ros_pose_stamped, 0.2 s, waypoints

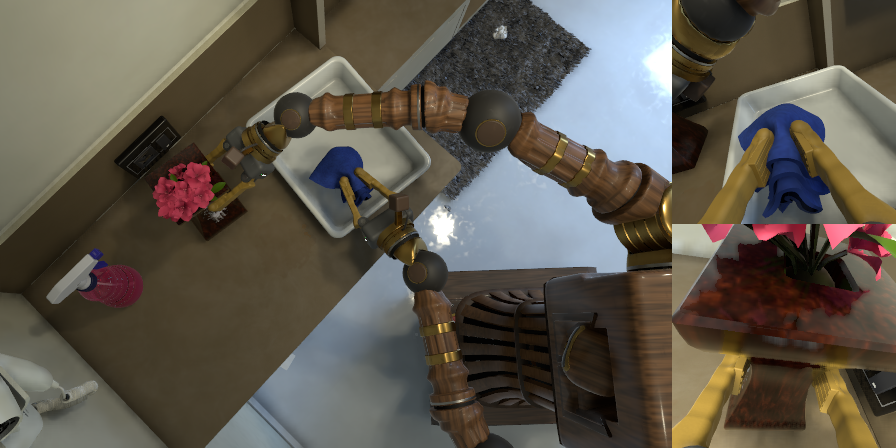R 772 -335 113, 78 42 -46, 47 -88 -1, 56. L 517 -338 108, 51 -82 -27, -85 -53 0, 13. Camera 554 -104 1009, 0 -17 -98, -100 3 0
right_pose: {position: {x: 0.7722, y: -0.3349, z: 0.1127}, orientation: {x: -0.830, y: -0.208, z: -0.502, w: 0.129}}
right_gripper: {position: 0.0556}
left_pose: {position: {x: 0.5171, y: -0.3381, z: 0.1078}, orientation: {x: 0.697, y: -0.388, z: 0.527, w: 0.293}}
left_gripper: {position: 0.0135}

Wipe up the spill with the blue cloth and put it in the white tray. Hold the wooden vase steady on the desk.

right_pose: {position: {x: 0.7729, y: -0.3351, z: 0.1119}, orientation: {x: -0.830, y: -0.207, z: -0.502, w: 0.125}}
right_gripper: {position: 0.0471}
left_pose: {position: {x: 0.5390, y: -0.3129, z: 0.1056}, orientation: {x: 0.708, y: -0.386, z: 0.519, w: 0.282}}
left_gripper: {position: 0.0080}
